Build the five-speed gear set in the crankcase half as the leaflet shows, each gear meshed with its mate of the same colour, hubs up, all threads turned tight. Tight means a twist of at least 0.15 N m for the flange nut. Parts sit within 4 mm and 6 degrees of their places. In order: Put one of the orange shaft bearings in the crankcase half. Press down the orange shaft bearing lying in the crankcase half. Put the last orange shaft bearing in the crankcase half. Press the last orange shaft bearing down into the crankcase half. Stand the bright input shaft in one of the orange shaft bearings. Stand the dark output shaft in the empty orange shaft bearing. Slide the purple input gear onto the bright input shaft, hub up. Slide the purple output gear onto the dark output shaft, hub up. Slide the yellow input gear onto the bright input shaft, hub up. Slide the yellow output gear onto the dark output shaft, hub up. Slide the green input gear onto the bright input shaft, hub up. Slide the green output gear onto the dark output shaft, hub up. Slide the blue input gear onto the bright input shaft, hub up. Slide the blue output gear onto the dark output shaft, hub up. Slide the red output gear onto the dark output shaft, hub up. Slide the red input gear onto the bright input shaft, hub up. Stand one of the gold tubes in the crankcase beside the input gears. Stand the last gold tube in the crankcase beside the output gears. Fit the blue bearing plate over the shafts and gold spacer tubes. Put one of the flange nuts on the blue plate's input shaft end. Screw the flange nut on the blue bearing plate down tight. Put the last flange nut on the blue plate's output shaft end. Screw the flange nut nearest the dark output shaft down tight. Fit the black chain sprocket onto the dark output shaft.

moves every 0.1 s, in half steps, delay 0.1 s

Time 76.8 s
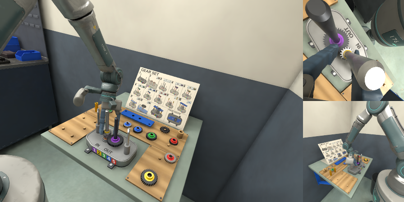C528 R466615373497591459403488481042e439481347

R493464496
R494430498
R497402497
R498388499
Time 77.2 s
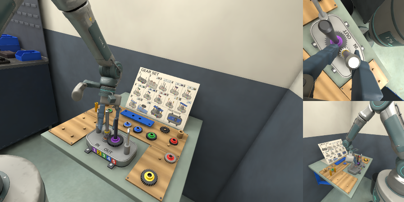C528 R465606373497591460403489481042e437478343

R498384499
R498388496500502500500
R507408480502510501500
R519434461506522502531
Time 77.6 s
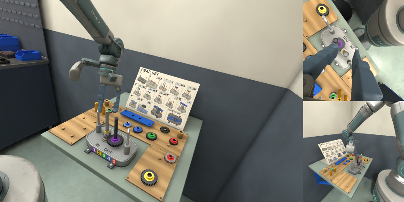C528 R465583372497592461402489481042e430470331

R538470435513542501500
R553498421517556499500
R567524421518564497500
R575540430518564495500
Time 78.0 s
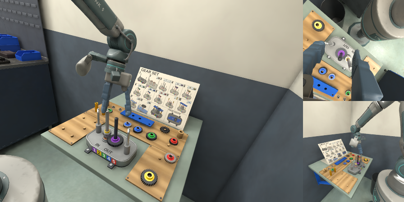C528 R474579360486595472401489511073e430466318

R580552442515564492500
R582558452515562489500
R585564463515558489500
R586568472515554486500
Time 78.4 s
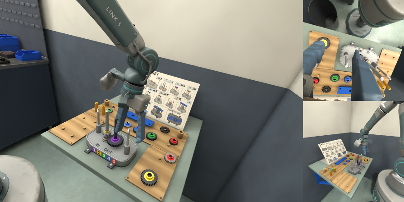C528 R490590349482598491415489552073e438467314

R585574482510552485500
R581580489509548487500
R576588495508542485500
R568590498506536487500
